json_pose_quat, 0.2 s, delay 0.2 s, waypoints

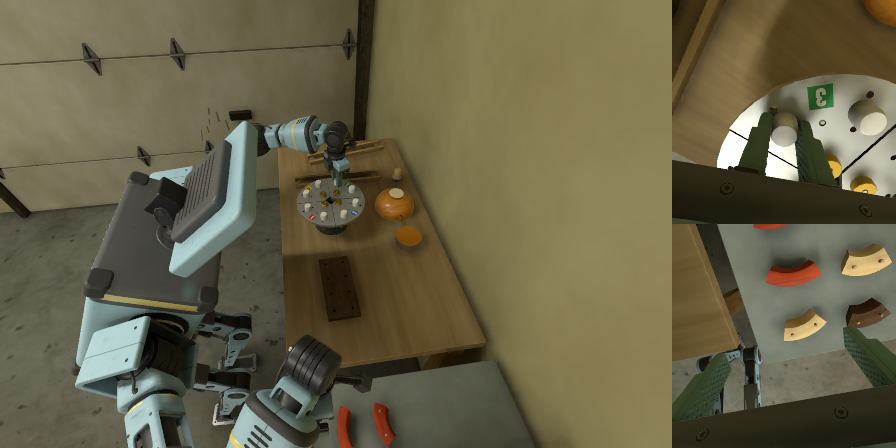R 420 -362 1025, 1 0 -100, 0 -100 0, 110. L 572 413 938, 0 0 -100, 38 -93 0, 23. Base. Camera 429 -549 1769, 10 66 -74, 99 -15 0
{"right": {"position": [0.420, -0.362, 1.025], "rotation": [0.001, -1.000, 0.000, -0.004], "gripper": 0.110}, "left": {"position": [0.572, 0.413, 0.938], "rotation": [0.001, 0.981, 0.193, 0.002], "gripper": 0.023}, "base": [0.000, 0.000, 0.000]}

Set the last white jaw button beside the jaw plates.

{"right": {"rotation": [0.000, -1.000, 0.000, 0.000]}, "left": {"position": [0.572, 0.413, 0.939], "rotation": [0.000, 0.982, 0.190, 0.000], "gripper": 0.038}}
